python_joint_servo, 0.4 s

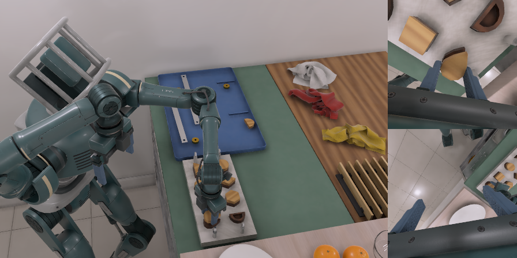R joints 156 32 -111 96 -35 103 -120, 325 -136 443, 0 0 -100, 0 100 0, 110. L joints 90 22 -98 85 -89 82 125, 499 75 72, 0 0 -100, 89 -46 0, 42. Torso joints 389. Base. Camera 837 -689 1239, -34 65 -68, 88 47 0
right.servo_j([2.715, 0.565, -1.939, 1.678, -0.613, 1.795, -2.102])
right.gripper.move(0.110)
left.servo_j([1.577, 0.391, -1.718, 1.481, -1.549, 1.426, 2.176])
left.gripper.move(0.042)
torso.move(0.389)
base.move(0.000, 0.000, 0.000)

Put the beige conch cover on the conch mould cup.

left.servo_j([1.561, 0.390, -1.726, 1.475, -1.562, 1.411, 2.172])
left.gripper.move(0.033)
